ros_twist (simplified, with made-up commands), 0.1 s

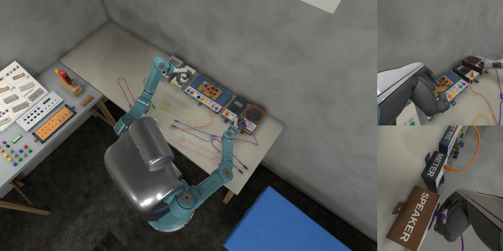R 708 -36 83, 83 -36 -42, 42 91 5, 0, tips 14 37 106, 18 57 109, 7 45 62. L 522 356 265, -1 -50 -87, -100 2 0, 9, tips 17 -30 106, 18 -64 108, 6 -43 74. Base. Camera 3 -403 1527, 25 37 -90, 79 -61 -3

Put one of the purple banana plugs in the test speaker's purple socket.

right_twist: {linear: {x: -0.001, y: -0.001, z: 0.032}, angular: {x: 0.00, y: 0.00, z: 0.00}}
right_gripper: {position: 0.000}
right_thumb: {thumb_x: 0.000, thumb_y: 0.000, thumb_z: 0.000}
right_index: {index_x: 0.000, index_y: 0.000, index_z: 0.000}
right_middle: {middle_x: 0.000, middle_y: 0.000, middle_z: 0.000}
left_twist: {linear: {x: 0.000, y: 0.000, z: 0.000}, angular: {x: 0.00, y: 0.00, z: 0.00}}
left_gripper: {position: 0.009}
left_thumb: {thumb_x: 0.000, thumb_y: 0.000, thumb_z: 0.000}
left_index: {index_x: 0.000, index_y: 0.000, index_z: 0.000}
left_middle: {middle_x: 0.000, middle_y: 0.000, middle_z: 0.000}
cmd_vel: {linear: {x: 0.000, y: 0.000}, angular: {z: 0.00}}
